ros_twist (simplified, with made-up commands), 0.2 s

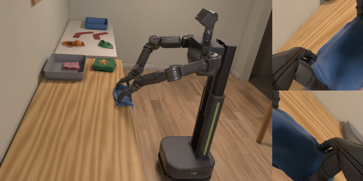R 620 -86 23, 4 -1 -100, 100 -1 4, 81, tips 12 -7 104, 17 86 104, 4 86 104, -11 82 102, -23 80 90. L 623 92 21, 4 0 -100, -100 0 -4, 78, tips 13 7 104, 18 -83 105, 3 -83 105, -11 -81 102, -23 -81 89. Base. Camera 847 1742 964, -16 -88 -46, -99 13 10

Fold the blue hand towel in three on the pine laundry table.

right_twist: {linear: {x: -0.007, y: 0.004, z: -0.002}, angular: {x: 0.00, y: 0.00, z: 0.00}}
right_gripper: {position: 0.081}
right_thumb: {thumb_x: 0.004, thumb_y: 0.003, thumb_z: 0.000}
right_index: {index_x: 0.003, index_y: 0.005, index_z: 0.000}
right_middle: {middle_x: 0.000, middle_y: 0.006, middle_z: 0.000}
right_ring: {ring_x: 0.001, ring_y: 0.011, ring_z: 0.000}
right_little: {little_x: 0.000, little_y: 0.006, little_z: -0.007}
left_twist: {linear: {x: -0.007, y: 0.002, z: -0.002}, angular: {x: 0.00, y: 0.00, z: 0.00}}
left_gripper: {position: 0.081}
left_thumb: {thumb_x: -0.001, thumb_y: 0.007, thumb_z: -0.001}
left_index: {index_x: -0.001, index_y: -0.014, index_z: 0.002}
left_middle: {middle_x: 0.000, middle_y: -0.017, middle_z: -0.001}
left_ring: {ring_x: 0.000, ring_y: -0.018, ring_z: 0.000}
left_little: {little_x: 0.004, little_y: -0.006, little_z: -0.005}
cmd_vel: {linear: {x: 0.000, y: 0.000}, angular: {z: 0.00}}
